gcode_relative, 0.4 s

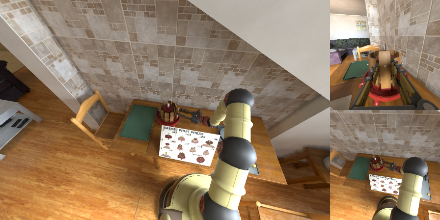R 665 123 943, 41 90 -14, 91 -41 1, 35. Base. Camera 55 197 1749, 61 6 -79, 9 -100 0

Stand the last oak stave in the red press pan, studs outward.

G91 G1 X5.8 Y13.0 Z-3.4 A0.2 B0.1 C-0.3 S25.2
